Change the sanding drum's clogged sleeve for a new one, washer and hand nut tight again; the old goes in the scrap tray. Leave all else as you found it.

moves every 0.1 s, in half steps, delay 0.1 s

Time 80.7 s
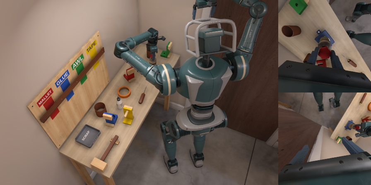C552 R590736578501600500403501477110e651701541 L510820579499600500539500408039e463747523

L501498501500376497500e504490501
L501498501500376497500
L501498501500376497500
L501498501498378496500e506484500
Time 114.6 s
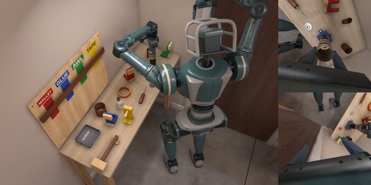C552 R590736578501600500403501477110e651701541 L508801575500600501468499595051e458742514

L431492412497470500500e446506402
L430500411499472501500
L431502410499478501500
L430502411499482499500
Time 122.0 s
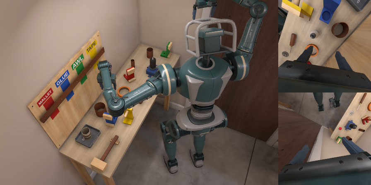C552 R590736578501600500403501477110e651701541 L439814505500600500401500517075e455760434

L555500597501540499500
L555500597500536500500
L555500597500534500500
L555500597500532500500
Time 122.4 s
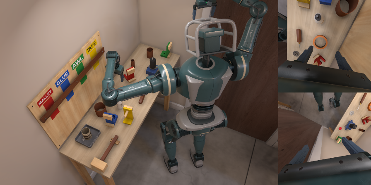C552 R590736578501600500403501477110e651701541 L451814525500600500410500543075e446763453

L555500597500530500500
L555500597501526499500
L555500597501524499500
L555500597500520500500e503506609
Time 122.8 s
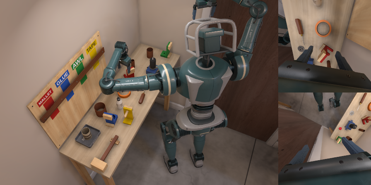C552 R590736578501600500403501477110e651701541 L462814546500600500421501561075e443766477

L554498598501518501500
L554498598501514501500
L555500597501510499500
L557500598501506499500
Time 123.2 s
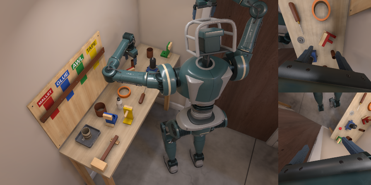C552 R590736578501600500403501477110e651701541 L474814567500600499429500570075e448767500

L555500597
L555500597
L554500595501498501500
L554500595501494501500
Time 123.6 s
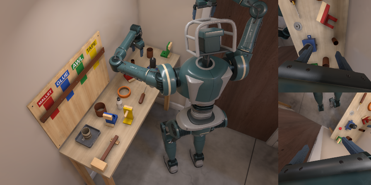C552 R590736578501600500403501477110e651701541 L486814587500600500430501572075e459767521

L555500597500490500500
L554502598500486500500
L552506597503486500500
L549518588503498500500
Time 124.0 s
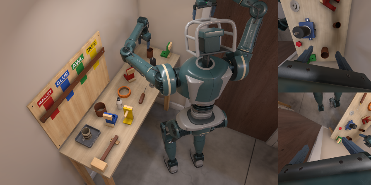C552 R590736578501600500403501477110e651701541 L497814608500600499425501566075e478766539

L545534582503510500500
L529564557501510501500
L513590528
L499590510
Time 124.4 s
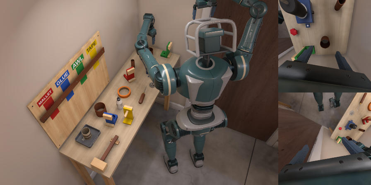C552 R590737579501600500403501477110e651701541 L506823622500600500428500569075e496770548

L497570503
L499538501
L500516500
hold
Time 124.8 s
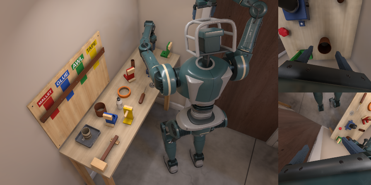C552 R590736578501600500403501477110e651701541 L505836622500600500428500569075e498774548

hold
hold
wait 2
L501522501
L501544501
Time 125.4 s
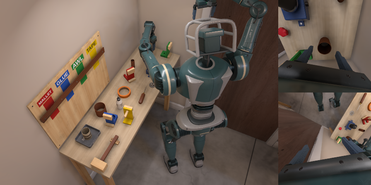C552 R590736578501600500403501477110e651701541 L505836622500600500428500569075e499775548

L503554500
L500546500
L500530500
hold
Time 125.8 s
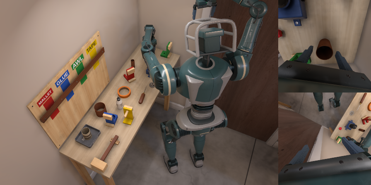C552 R590736578501600500403501477110e651701541 L506846622500600500428500569075e503779548

hold
hold
L500498500500500500474
hold
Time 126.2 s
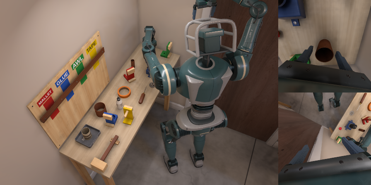C552 R590736578501600500403501477110e651701541 L506847623500600500428500569073e503779548

hold
hold
hold
hold
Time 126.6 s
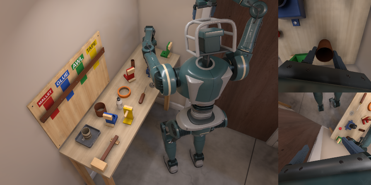C552 R590736578501600500403501477110e651701541 L506847623500600500428500569051e503779548

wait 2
L500480500
L500458500
L500430500
L501412499
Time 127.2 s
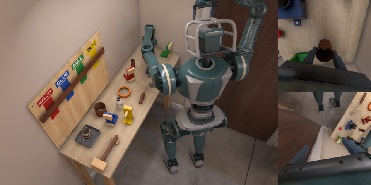C552 R590736578501600500403501477110e651701541 L506841623500600500428500569051e499776548

L500400500
L500398500
L500396500
L501398496499502499500
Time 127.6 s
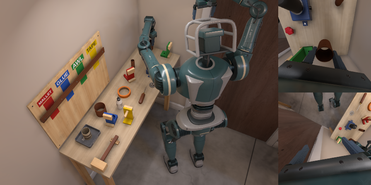C552 R590736578501600500403501477110e651701541 L506820623500600500428499569051e497765548

L502404483499508499500
L504416466500514500500
L506446443500522500500
L508474423500526500500
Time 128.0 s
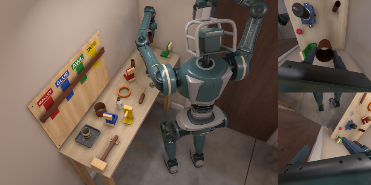C552 R590736578501600500403501477110e651701541 L506801618500600500433500574051e488758544

L507492409500530500500
L510498400500532500500
L511502399499534499500
L511506396499534499500
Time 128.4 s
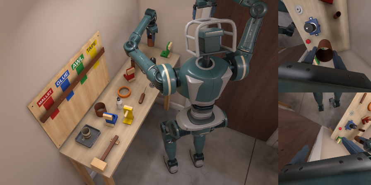C552 R590736578501600500403501477110e651701541 L508799599500600501451499587051e470761533

L511520405497532500500
L509540419497530500500
L508552447499522499500
L502554477499510499500
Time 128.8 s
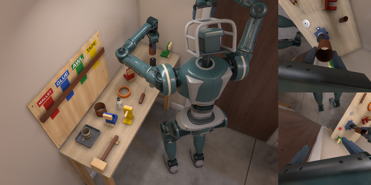C552 R590736578501600500403501477110e651701541 L510804580500600501471499596051e461765524

L501540496
hold
hold
L500500500
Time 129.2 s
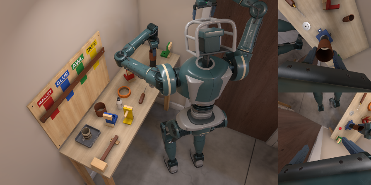C552 R590736578501600500403501477110e651701541 L510811579500600500474500596051e461768523

hold
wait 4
L500504500
L500510500
L500512500
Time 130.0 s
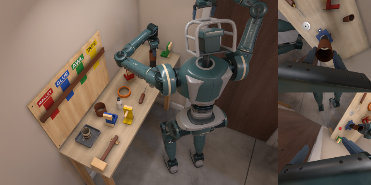C552 R590736578501600500403501477110e651701541 L510812579500600500473500596051e461768523

L500512500
L500512500
L500512500
L500510500
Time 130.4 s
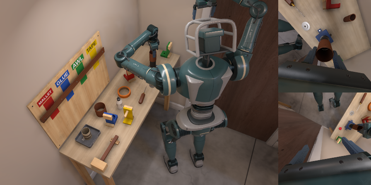C552 R590736578501600500403501477110e651701541 L510814579500600500474500596051e461769523

L500510500
hold
hold
hold
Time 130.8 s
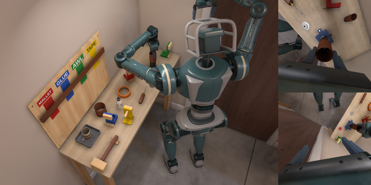C552 R590736578501600500403501477110e651701541 L510816579500600500474500596051e461770523

L500518500
L500536500
L500548500
L499550501
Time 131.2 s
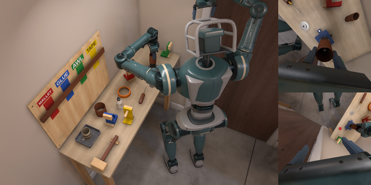C552 R590736578501600500403501477110e651701541 L510822579500600500474500596051e461773523

L500548500
L500544500
L500534500
L500522500
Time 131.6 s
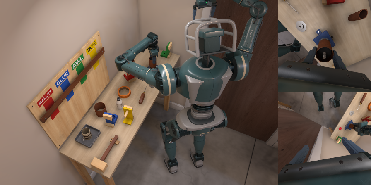C552 R590736578501600500403501477110e651701541 L510831579500600500474500596051e461777522

L500510500
hold
hold
L500502500500500500513
hold
